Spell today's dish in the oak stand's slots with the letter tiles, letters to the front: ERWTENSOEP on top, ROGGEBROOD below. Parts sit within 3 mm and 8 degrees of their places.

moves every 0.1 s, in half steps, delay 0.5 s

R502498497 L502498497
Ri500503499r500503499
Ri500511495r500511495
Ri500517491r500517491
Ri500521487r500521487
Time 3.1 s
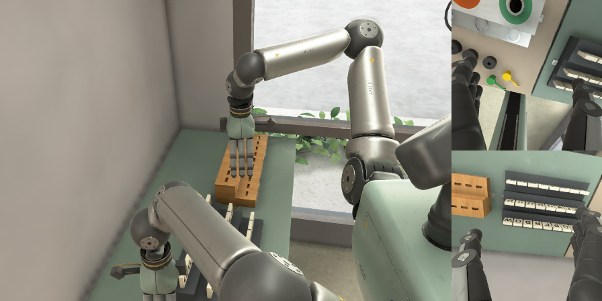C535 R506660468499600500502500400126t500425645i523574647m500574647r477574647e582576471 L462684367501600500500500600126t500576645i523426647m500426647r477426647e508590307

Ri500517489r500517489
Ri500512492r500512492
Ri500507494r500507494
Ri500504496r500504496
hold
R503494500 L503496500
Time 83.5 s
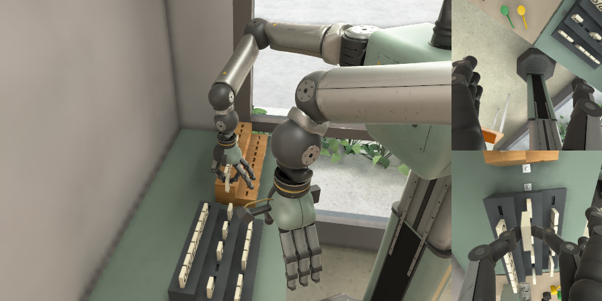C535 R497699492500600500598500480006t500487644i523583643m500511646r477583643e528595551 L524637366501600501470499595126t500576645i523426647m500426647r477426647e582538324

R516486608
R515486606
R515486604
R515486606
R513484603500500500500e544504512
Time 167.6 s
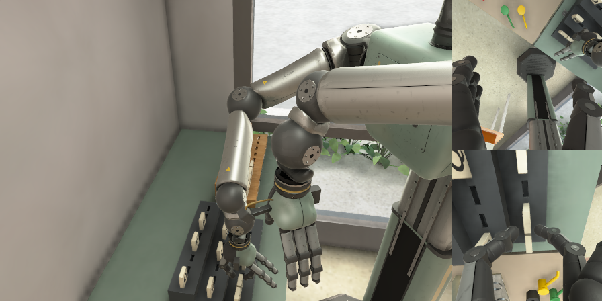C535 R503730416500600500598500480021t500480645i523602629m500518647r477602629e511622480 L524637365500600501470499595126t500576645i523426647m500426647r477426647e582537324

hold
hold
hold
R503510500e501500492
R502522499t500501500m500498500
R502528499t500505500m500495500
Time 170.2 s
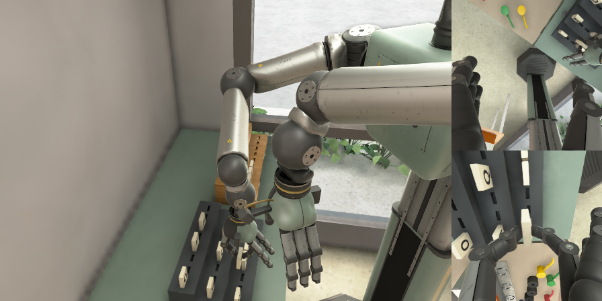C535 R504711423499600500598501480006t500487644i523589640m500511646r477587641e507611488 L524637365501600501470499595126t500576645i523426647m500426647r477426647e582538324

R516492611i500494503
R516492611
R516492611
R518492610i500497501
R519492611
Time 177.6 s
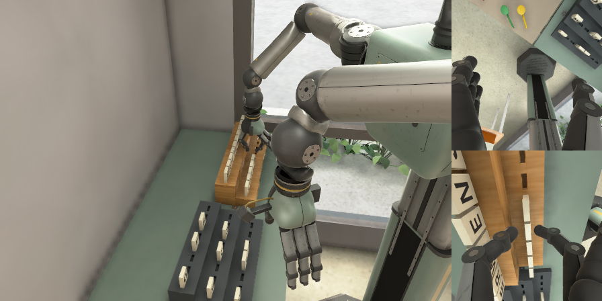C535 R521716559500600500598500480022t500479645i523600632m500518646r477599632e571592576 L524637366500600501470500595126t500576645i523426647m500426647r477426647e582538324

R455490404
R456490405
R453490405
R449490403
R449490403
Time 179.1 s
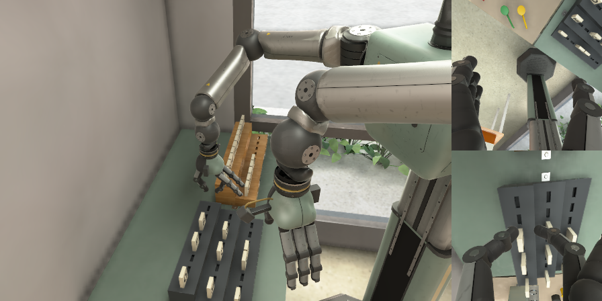C535 R482706486500600500598500480021t500479645i523602629m500518646r477602629e519601539 L524637366500600501470500595126t500576645i523426647m500426647r477426647e582538324

R503516500
R501504502
hold
hold
R502510499
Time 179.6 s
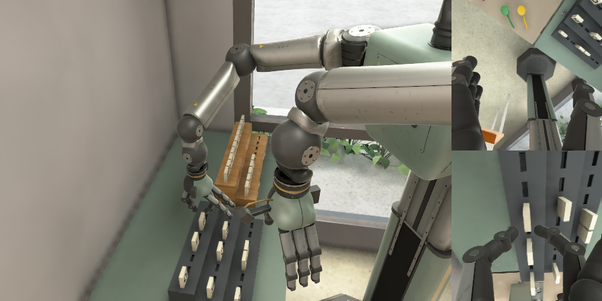C535 R473712468501600500598499480021t500479645i523602629m500518646r477602629e511606521 L524637365501600501470500595126t500576645i523426647m500426647r477426647e582538324

R502522499t500501500m500499500
R504528499t500504500m500496500
R503526500
R503520500t500504500m500496500
R504510502t500504500m500495500
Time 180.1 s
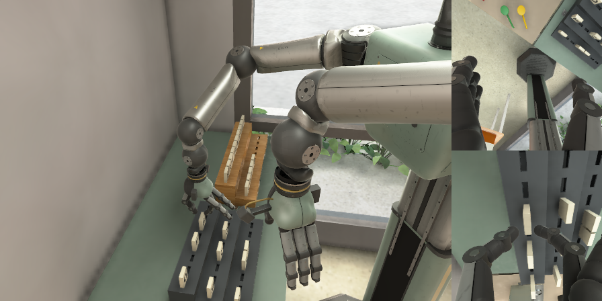C535 R473715468500600500598500480021t500479645i523602629m500518646r477602629e511608520 L524637366500600501470500595126t500576645i523426647m500426647r477426647e582538324

R503504500t500504500
R503500500t500504500m500495500
Rt500501500m500497499
R503496500t500506498i500496503m500488495r500497503
R502484499t500511495i500494505m500481490r500495504
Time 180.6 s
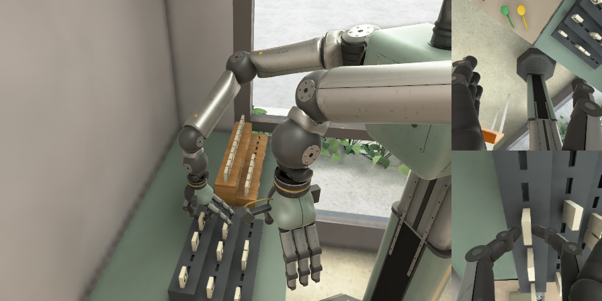C535 R473722468500600500598500480013t500483645i523602629m500514646r477602629e511611518 L524637366501600501470500595126t500576645i523426647m500426647r477426647e582538324

R502468499t500514494i500494505m500479489r500494505
R503444500t500515494i500494505m500479490r500494505e497470510
R502424503i500494505r500494505e496458515
R505418506t500514494i500493505r500493505e500460520
R510424517i500493504r500493504e507460532
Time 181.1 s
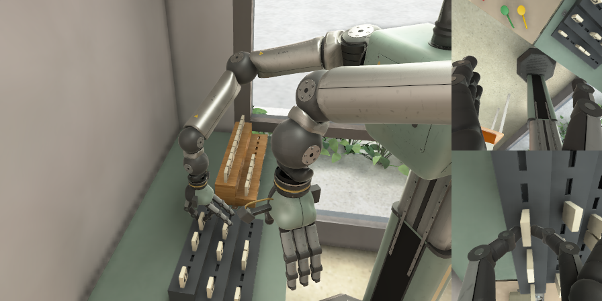C535 R473722468500600500598500480008t500485645i523600631m500511646r477601630e511612518 L524637365500600501470500595126t500576645i523426647m500426647r477426647e582538324

R523438540i500493504r500493504
R535456566i500493504r500493504
R543476583i500493504r500493504
R547492592i500493504r500493504
R549500595r500494503
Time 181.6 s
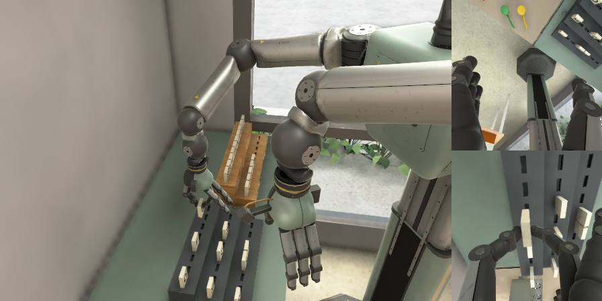C535 R473707469500600500598500480006t500487644i523593637m500511646r477593637e511603523 L524637365501600501470500595126t500576645i523426647m500426647r477426647e582537324

R548502594
R550502593
R550502593
R549502595
R549502595
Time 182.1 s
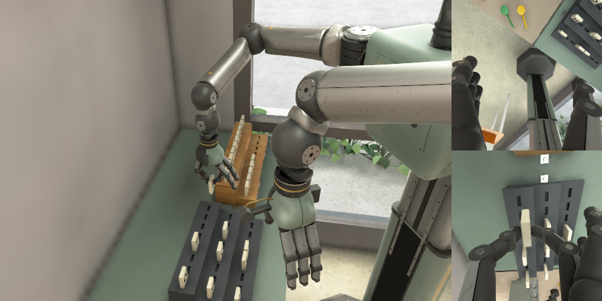C535 R483697490500600500598500480006t500487644i523581644m500511646r477582643e521597543 L524637366501600501470500595126t500576645i523426647m500426647r477426647e583538324

R550500593499500498500
R552500596
R552502596
R549502595
R549502595
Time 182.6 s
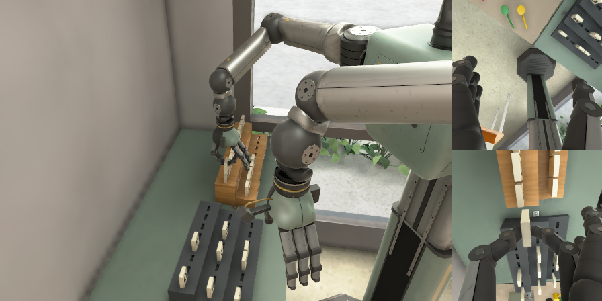C535 R496698516500600500598500480006t500487644i523580645m500511646r477579645e541596562 L524637366501600501470500595126t500576645i523426647m500426647r477426647e582538324

R549502591
R551502594
R547506592e561492511 Le496500501
R546518588
R541532577
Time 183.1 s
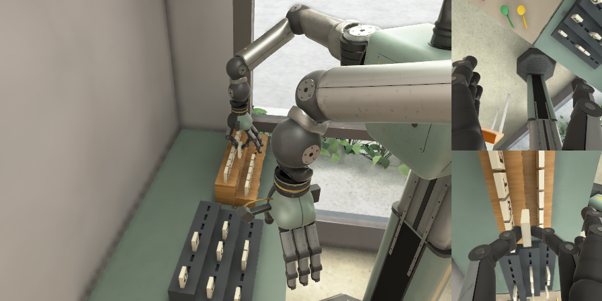C535 R509699543500600500598500480006t500487644i523579645m500511646r477579645e563592574 L524637366501600501470500595126t500576645i523426647m500426647r477426647e582538324

R532550556
R518564531
R507574512
R505576504
R504558499
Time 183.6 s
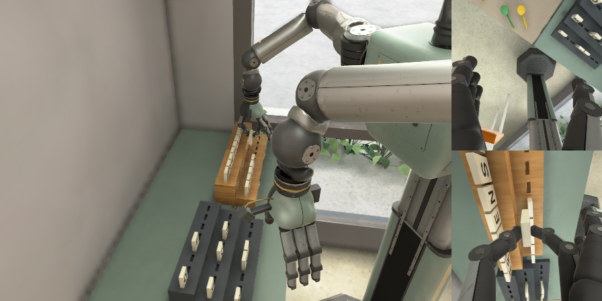C535 R522703568500600500598500480006t500487644i523579645m500511646r477579645e581589578 L524637366500600501470500595126t500576645i523426647m500426647r477426647e582538324

R504534499
R503516498
hold
hold
hold
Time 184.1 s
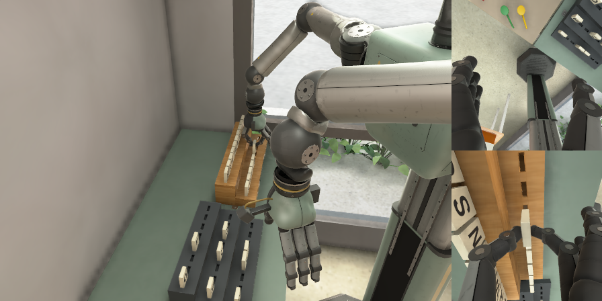C535 R524721574500600500598499480006t500487644i523579645m500511646r477579645e573591576 L524637366501600501470500595126t500576645i523426647m500426647r477426647e582538324

R500504497501500502500
R500510497
R500512497500500503500
R503512498
R503512498
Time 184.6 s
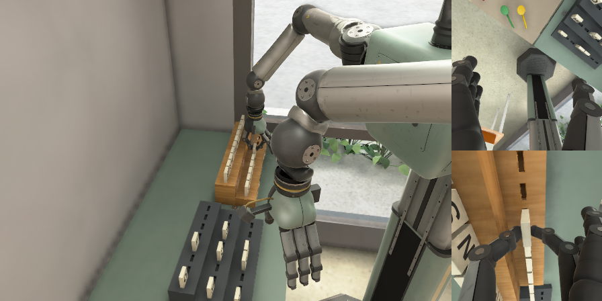C535 R525726574500600500598500480006t500487644i523579645m500511646r477579645e569593575 L524637366500600501470500595126t500576645i523426647m500426647r477426647e582538324

R503512498
R503510500
R503508500
hold
hold
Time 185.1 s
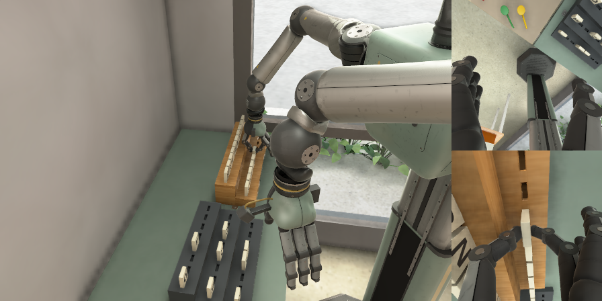C535 R524729574499600500598501480006t500487644i523579645m500511646r477579645e567593575 L524637366501600501470500595126t500576645i523426647m500426647r477426647e582538324

hold
hold
hold
hold
R504498499
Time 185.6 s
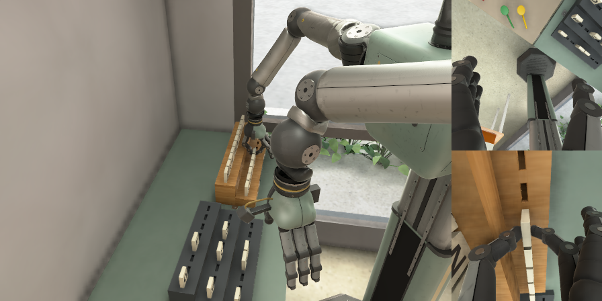C535 R524732574499600500598501480006t500487644i523579645m500511646r477579645e565595574 L524637366501600501470500595126t500576645i523426647m500426647r477426647e582538324

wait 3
Rt500507497m500489495
R502496499t500499500m500499500
Rm500501500
Rt500499500
Rm500500499
Rt500499500m500501500
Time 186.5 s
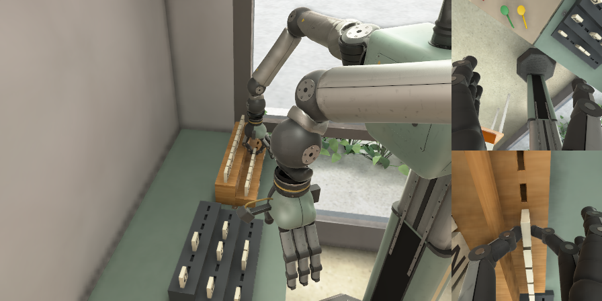C535 R525732574499600500598501480006t500487644i523579645m500511646r477579645e565594574 L524637366501600501470500595126t500576645i523426647m500426647r477426647e582538324

Rt500497500m500502500
Rm500502500
Ri500503499m500502500r500503499
Rt500499500i500513493m500502500r500513493
Ri500513492r500514492
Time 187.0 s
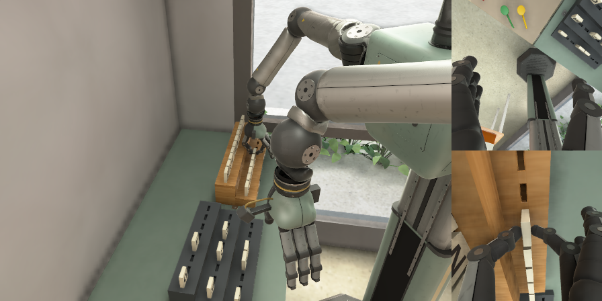C535 R525731574499600500598501480010t500485645i523579645m500513647r477579645e565594574 L524637366501600501470500595126t500576645i523426647m500426647r477426647e582538324

Ri500509494r500512492
Ri500504497r500508494
hold
Ri500505496
R504498499i500505496
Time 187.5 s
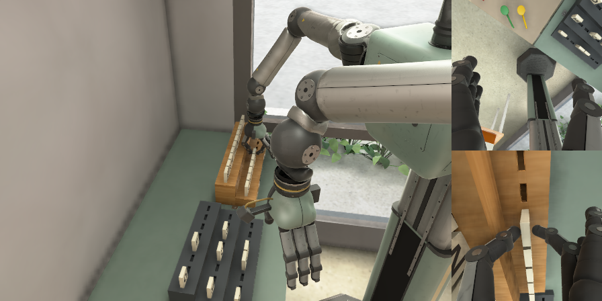C535 R525731574499600500598501480016t500482645i523587641m500515647r477586641e565594574 L524637366501600501470500595126t500576645i523426647m500426647r477426647e582538324

R504490499t500498500m500502500r500502499
R503476498i500512491r500504497
R501460494t500498500m500502500r500504496
R502440493r500504497
R500436477i500506494
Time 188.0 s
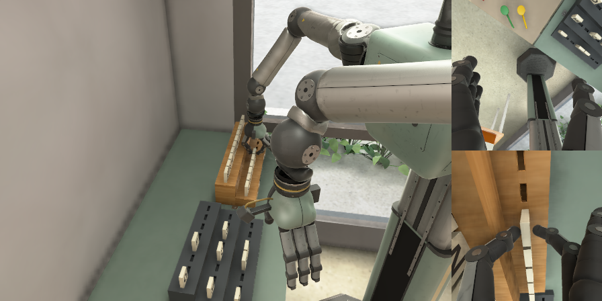C535 R525731574499600500598501480016t500482645i523591639m500516647r477596634e565594574 L524637366501600501470500595126t500576645i523426647m500426647r477426647e582538324

R498446454
R491464429i500504497
R489484408i500502498
R486498395i500504496r500501499
R488504391i500501499
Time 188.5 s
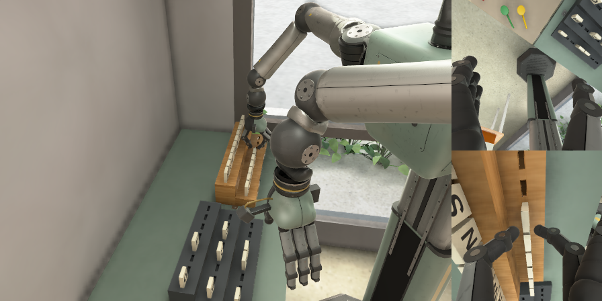C535 R525721573498600500598502480020t500480645i523600632m500518647r477602630e572591576 L524637366501600501470500595126t500576645i523426647m500426647r477426647e582538324

R491508394i500501499
R490508394
R489508396r500502498
R489508393
R488508391
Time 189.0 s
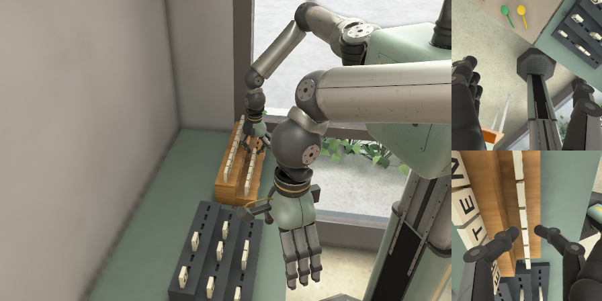C535 R522716550499600500598501480020t500480645i523602630m500518647r477601630e571591576 L524637366501600501470500595126t500576645i523426647m500426647r477426647e582538324

R488508394e417526450
R488508391
R488508394
R490510394
R489508396
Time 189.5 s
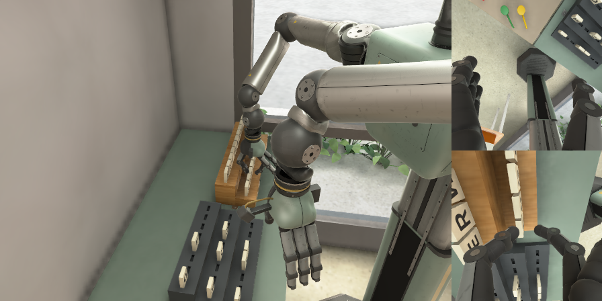C535 R518718521499600500598501480020t500480645i523602629m500518647r477601631e553597569 L524637366500600501470500595126t500576645i523426647m500426647r477426647e582538324

R489508396e429526413
R488508394
R488506391500500500500
R489508393
R488508394
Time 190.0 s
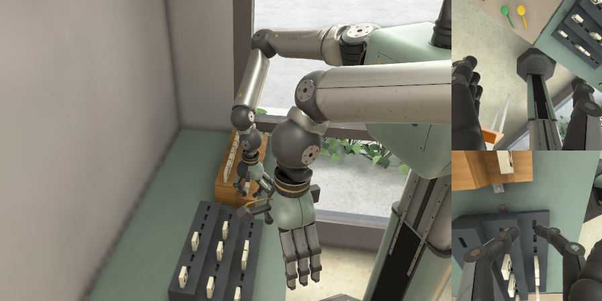C535 R515721495499600500598501480020t500480645i523602629m500518647r477601631e532606553 L524637366501600501470500595126t500576645i523426647m500426647r477426647e582538324

R489510396
R491512402
R491514412e481516409
R493516430
R495518461
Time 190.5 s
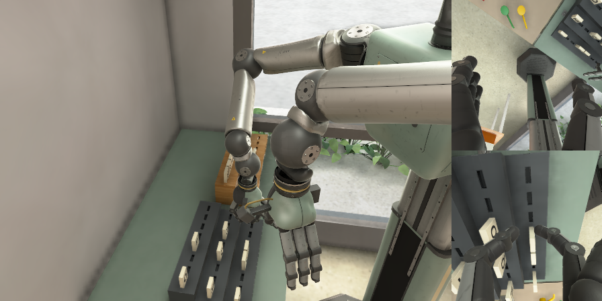C535 R511724466500600500598500480020t500480645i523602629m500518647r477601631e516613529 L524637366500600501470500595126t500576645i523426647m500426647r477426647e582538324

R501516482
hold
hold
hold
hold
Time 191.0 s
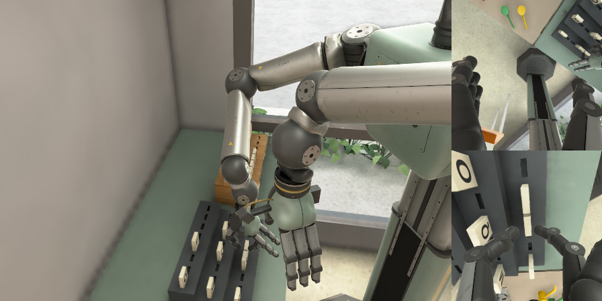C535 R508728441500600500598500480020t500480645i523602629m500518647r477601631e510619504 L524637365500600501470500595126t500576645i523426647m500426647r477426647e582538324

hold
hold
R500500503
hold
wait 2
R503510500
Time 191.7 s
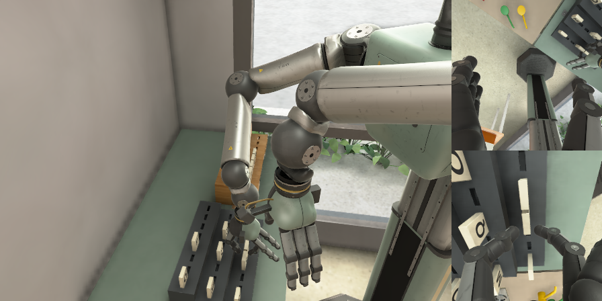C535 R508730438500600500598500480021t500480645i523602629m500518647r477601631e510620502 L524637365500600501470499595126t500576645i523426647m500426647r477426647e582538324

R503522500t500501500m500498500r500502498
R503528500t500505500m500495500
R501526502m500495500
R502520499t500505500m500495500r500502498
R503512500t500505500m500495500
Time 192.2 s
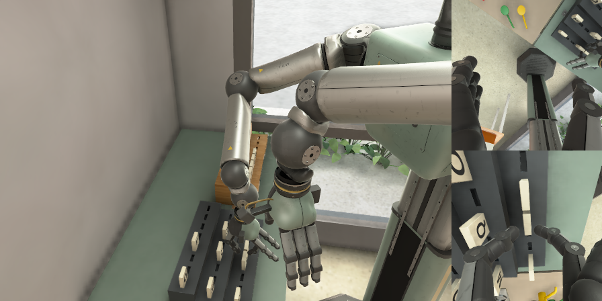C535 R508730439500600500598500480021t500480645i523602629m500518647r477601631e510620502 L524637365500600501470499595126t500576645i523426647m500426647r477426647e582538324

R503504500t500505500m500495500
Rt500502499m500496498
Rt500506497i500496503m500488494r500500499
R501498502t500512494i500494505m500480490r500497502
R501486502t500514493i500494505m500478489r500494505
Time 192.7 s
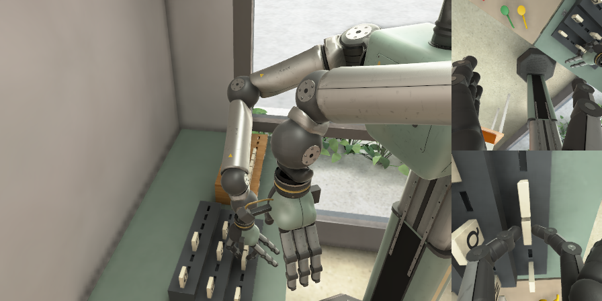C535 R508737438500600500598500480012t500484645i523602629m500514647r477600631e511624500 L524637365500600501470499595126t500576645i523426647m500426647r477426647e582538324

R500468500t500514494i500494505r500495504
R502444499i500494505r500496503
R501424502i500493505r500497502
R501410504i500493504r500497502
R503408508i500493504e486448518
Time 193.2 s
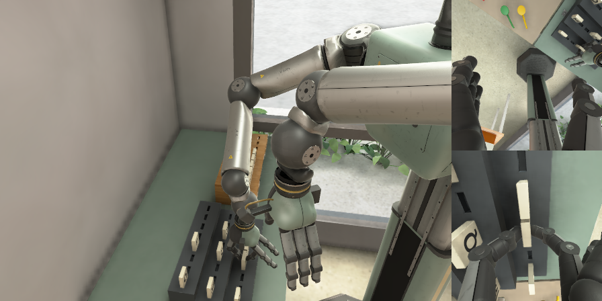C535 R508737439500600500598500480007t500487644i523598632m500511646r477596635e512624500 L524637365500600501470499595126t500576645i523426647m500426647r477426647e582538324

R506422528i500493504r500498501
R509440551i500493504r500498501
R511458577i500493504r500497502
R514474598i500494503r500496502
R515484606
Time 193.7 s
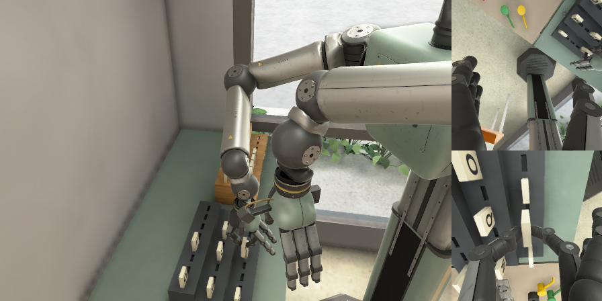C535 R508721439500600500598500480006t500487644i523590639m500511646r477590639e509616504 L524637365501600501470499595126t500576645i523426647m500426647r477426647e582538324

R518492607
R518496604r500497501
R517496605
R515494606502500499500i500499500r500496502e562476586
R516494604r500496502e567476579
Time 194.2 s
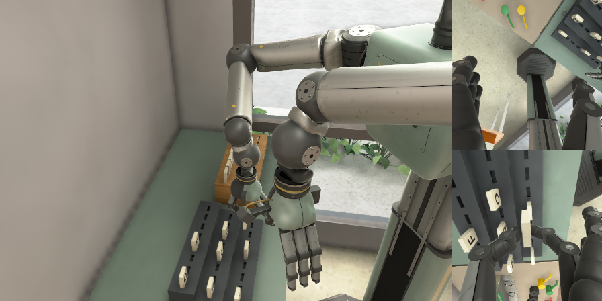C535 R510707455500600500598500480006t500487644i523580644m500511646r477587641e511607522 L524637365501600501470499595126t500576645i523426647m500426647r477426647e582538324

R516494604e575476576
R518494607
R518494607
R517494602
R516494604
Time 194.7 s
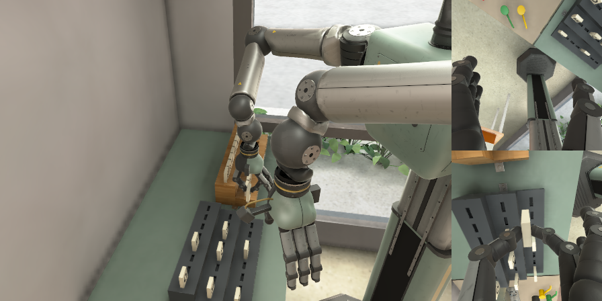C535 R514705487500600500598500480006t500487644i523578645m500511646r477581644e527602549 L524637366501600501470499595126t500576645i523426647m500426647r477426647e582538324

R517494605
R517494605500500500500
R517494605
R517494602e570486520
R517494605e565490516
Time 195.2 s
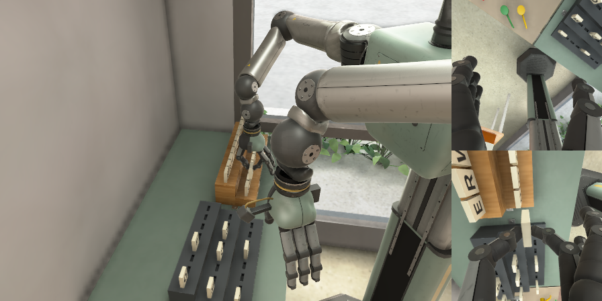C535 R518704516500600500598500480006t500487644i523577645m500511646r477578645e550595568 L524637366500600501470500595126t500576645i523426647m500426647r477426647e582538324

R517494605e556490511
R516492604e541488504
R517496602e532488503
R516500601e527496502
R518510597502500499500
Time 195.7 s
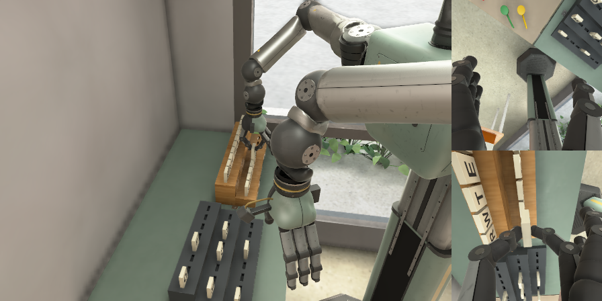C535 R522703545500600500598500480006t500487644i523577645m500511646r477578645e572590576 L524637366501600501470500595126t500576645i523426647m500426647r477426647e582538324

R515524586
R511544562
R505560534
R504570515
R502572503
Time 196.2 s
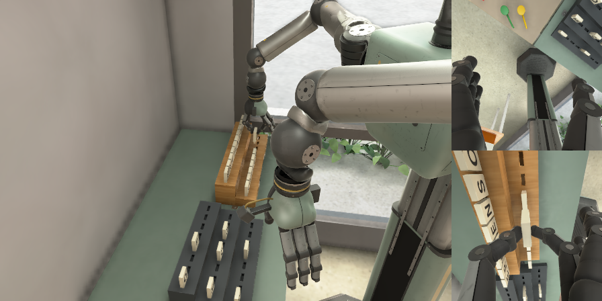C535 R525702571500600500598500480006t500487644i523577645m500511646r477578645e585587578 L524637366501600501470500595126t500576645i523426647m500426647r477426647e582538324

R503556498
R503534498
R505516496
hold
hold
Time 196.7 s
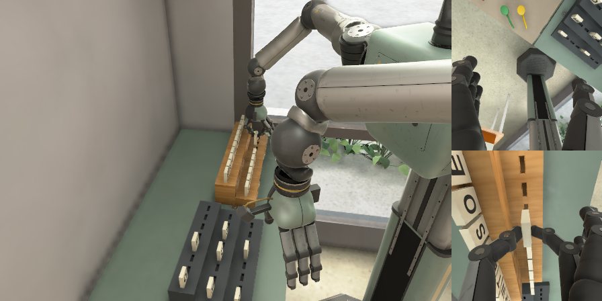C535 R527719586500600500598500480006t500487644i523577645m500511646r477578645e577589577 L524637366500600501470500595126t500576645i523426647m500426647r477426647e582538324

hold
hold
hold
hold
R500496497
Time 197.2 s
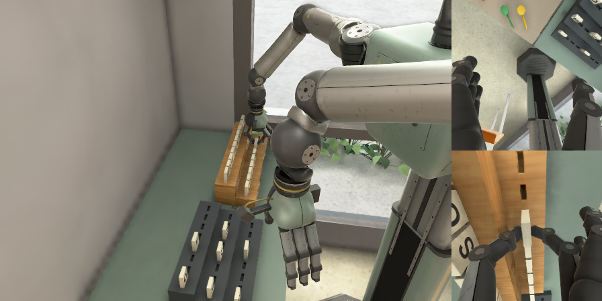C535 R527726586500600500598500480006t500487644i523577645m500511646r477578645e570592576 L524637366500600501470500595126t500576645i523426647m500426647r477426647e582538324

hold
hold
R504498499
hold
R503502498
R503508498498500501500
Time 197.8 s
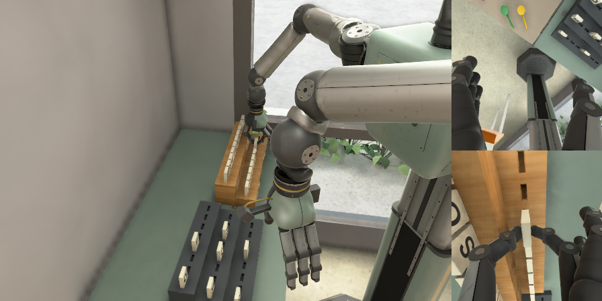C535 R527726586500600500598500480006t500487644i523577645m500511646r477578645e570592576 L524637366501600501470500595126t500576645i523426647m500426647r477426647e582538324

R503512498
R503512498
R502512499
R503512500
R502512499
R503510498
R503506498
